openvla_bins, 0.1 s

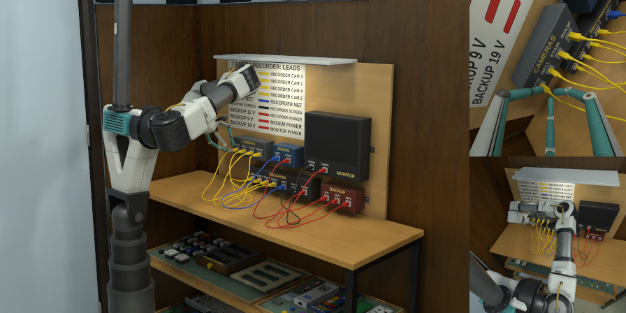R -19 -38 2528, 53 58 62, -52 80 -30, 21, tips 0 -17 200, 11 14 200, -9 14 199. Base. Camera 717, -1 -97 -23

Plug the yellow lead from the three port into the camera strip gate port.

119 123 118 124 119 129 54 128 123 128 133 129 128 123 129 128 128 128 128
